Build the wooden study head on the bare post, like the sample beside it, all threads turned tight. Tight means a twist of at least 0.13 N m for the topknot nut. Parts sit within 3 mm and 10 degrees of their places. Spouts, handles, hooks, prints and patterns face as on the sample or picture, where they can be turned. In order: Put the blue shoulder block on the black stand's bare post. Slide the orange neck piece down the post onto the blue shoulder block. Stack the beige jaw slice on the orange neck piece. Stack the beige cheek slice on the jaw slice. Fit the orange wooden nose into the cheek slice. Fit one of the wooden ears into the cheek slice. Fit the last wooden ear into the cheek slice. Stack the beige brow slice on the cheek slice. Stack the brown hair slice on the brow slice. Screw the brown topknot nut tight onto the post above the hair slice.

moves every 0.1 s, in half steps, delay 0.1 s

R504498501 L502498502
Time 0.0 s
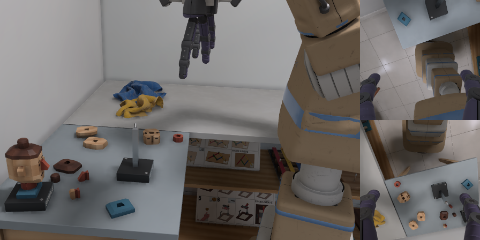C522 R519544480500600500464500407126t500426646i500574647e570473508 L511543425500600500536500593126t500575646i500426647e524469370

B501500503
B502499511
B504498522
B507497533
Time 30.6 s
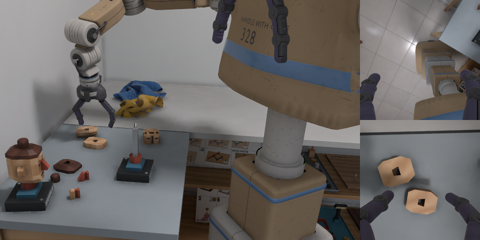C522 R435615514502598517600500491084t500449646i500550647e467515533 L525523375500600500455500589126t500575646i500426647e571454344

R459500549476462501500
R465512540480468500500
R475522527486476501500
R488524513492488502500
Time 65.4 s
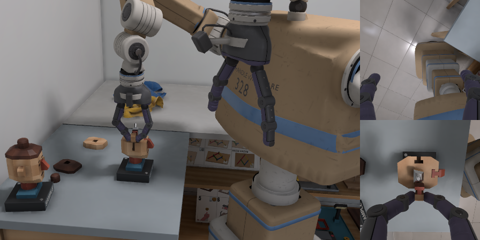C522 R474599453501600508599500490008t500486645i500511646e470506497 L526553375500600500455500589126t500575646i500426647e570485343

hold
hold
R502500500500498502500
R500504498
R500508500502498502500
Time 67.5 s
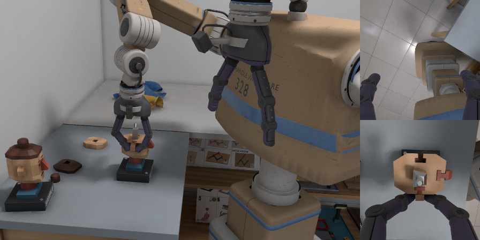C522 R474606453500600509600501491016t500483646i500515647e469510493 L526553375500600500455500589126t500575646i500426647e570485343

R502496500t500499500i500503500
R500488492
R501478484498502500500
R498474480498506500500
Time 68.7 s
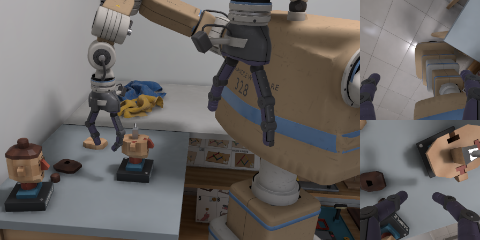C522 R450606456499600499579500439040t500472646i500528647e465515506 L525553375500600500455500589126t500575646i500426647e570484343

R390520540490572512500
R390520540493572514500
R392520540493572516500
R393520538495570517500
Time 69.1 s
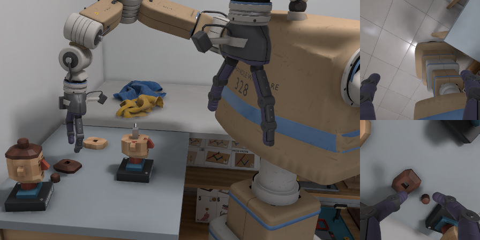C522 R427611464489599496539500408040t500472646i500528647e463522509 L525553375500600500455500589126t500575646i500426647e570484343

R399520534497566517500
R423526523499556515500
R448532514500544512500
R475532507500528508500
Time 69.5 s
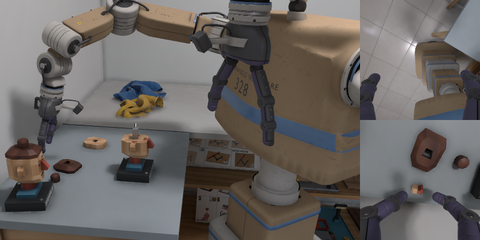C522 R407617471479598501495500400040t500472646i500528647e462530503 L525553375500600500455500589126t500575646i500426647e570484343

R492526502501516506500
R502514500501508504500
hold
hold
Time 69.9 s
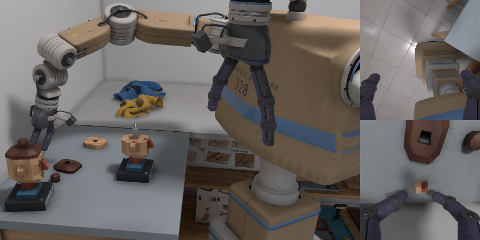C522 R405622472476597504484500401040t500472646i500528647e461533501 L525553375500600500455500589126t500575646i500426647e570484343

hold
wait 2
R504496497
hold
R504496499
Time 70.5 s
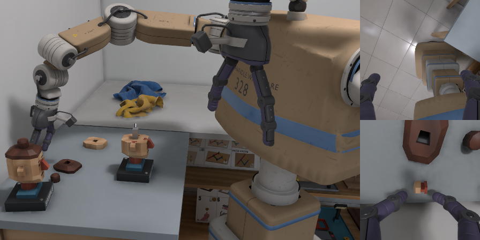C522 R405622472476597504484500401040t500472646i500528647e462533501 L525553375500600500455500589126t500575646i500426647e570484343

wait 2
R504502501
R502510502
R502520502
R504524499t500505500i500494500
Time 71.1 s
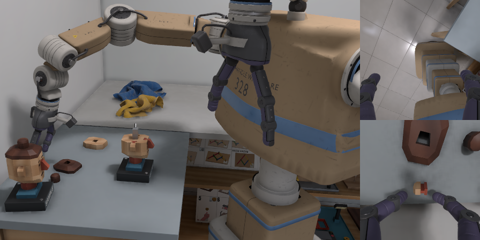C522 R405624472476597504484500401040t500472646i500528647e461535500 L526553375500600500455500589126t500575646i500426647e570484343

R504520499t500511500i500488500
R504510499t500511500i500488500
Rt500512500i500487500
R504498501t500501500i500496499
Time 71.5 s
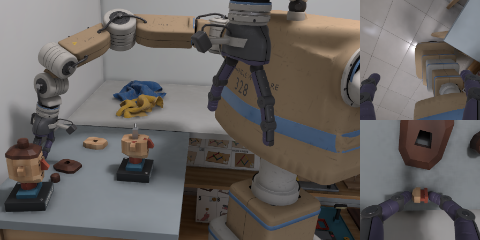C522 R405628472476597504484500401022t500481646i500519647e461537500 L525553375500600500455500589126t500575646i500426647e570484343

R502498502500500498500t500504498i500491496
Rt500508496i500484493
R504498501500500500500t500510495i500484493
Rt500512496i500484494
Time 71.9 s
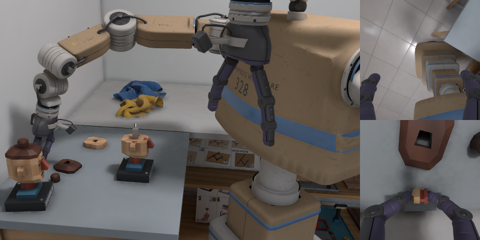C522 R405628472477597504484500401020t500481646i500517646e461538499 L525553375500600500455500589126t500575646i500426647e570484343

hold
hold
R504484499
R504470501
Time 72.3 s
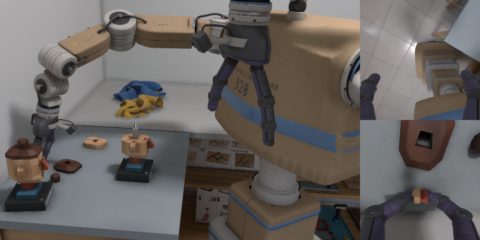C522 R405628472476597504484500401019t500482646i500517646e461537500 L525553375500600500455500589126t500575646i500426647e570484343

R513462514
R526464529500498500500
R545474554500496500500
R559486570500494500500
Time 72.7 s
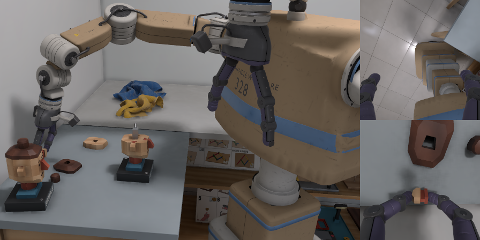C522 R408621476476597503485500401019t500482646i500518646e461531511 L525553375500600500455500589126t500575646i500426647e570484343

R556498568500494498500
R545506554500496498500
R529516531
R515522511
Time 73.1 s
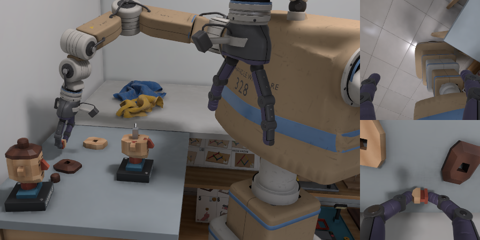C522 R418621489476597502488499401019t500482646i500518646e464531527 L526553375500600500455500589126t500575646i500426647e570485343

R507516503
hold
L504498499
hold
